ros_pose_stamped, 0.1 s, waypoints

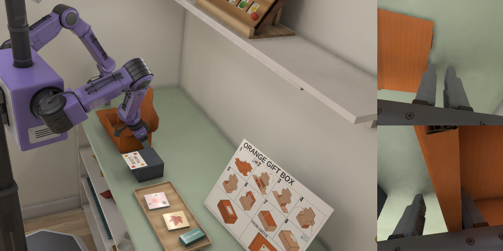R 498 -99 821, 37 -10 -92, 14 99 -5, 49. L 522 326 833, 0 0 -100, 14 99 0, 17. Base. Camera -310 -1351 1874, 54 65 -53, 80 -59 9
right_pose: {position: {x: 0.4983, y: -0.0991, z: 0.8212}, orientation: {x: 0.065, y: 0.979, z: -0.038, w: 0.191}}
right_gripper: {position: 0.0485}
left_pose: {position: {x: 0.5215, y: 0.3257, z: 0.8330}, orientation: {x: 0.072, y: 0.997, z: -0.001, w: 0.002}}
left_gripper: {position: 0.0166}
base: {forward: 0.0000, left: 0.0000, turn_left: 0.000}

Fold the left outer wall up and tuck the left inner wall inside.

right_pose: {position: {x: 0.5003, y: -0.1023, z: 0.8081}, orientation: {x: 0.067, y: 0.976, z: -0.049, w: 0.203}}
left_pose: {position: {x: 0.5228, y: 0.3274, z: 0.8128}, orientation: {x: 0.071, y: 0.997, z: -0.004, w: 0.013}}
base: {forward: 0.0000, left: 0.0000, turn_left: 0.001}
